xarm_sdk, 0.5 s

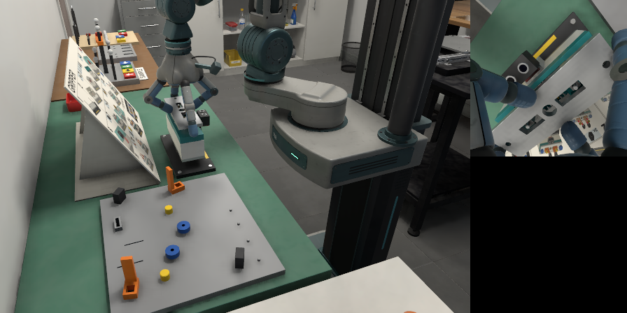R 399 -96 966, 2 0 -100, 100 -2 2, 45, tips 0 -31 128, 105 0 152, 0 34 130, -105 0 151. Base. Camera 576 738 1359, -30 -79 -53, -93 36 -1
arm.set_servo_cartesian([398.7, -95.6, 966.2, 178.9, 0.0, 89.1])
arm.set_gripper_position(240)
arm.move_thumb(0.0, -30.6, 127.8)
arm.move_index(105.2, 0.0, 152.0)
arm.move_middle(0.0, 33.7, 129.9)
arm.move_ring(-105.3, 0.0, 151.4)
base.move(0.0, 0.0, 0.0)

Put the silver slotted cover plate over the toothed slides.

arm.set_servo_cartesian([398.7, -95.2, 959.2, 178.9, 0.1, 89.1])
arm.set_gripper_position(162)
arm.move_thumb(0.0, -17.6, 117.8)
arm.move_index(98.7, 0.0, 155.7)
arm.move_middle(0.0, 11.7, 109.4)
arm.move_ring(-99.5, 0.0, 154.5)
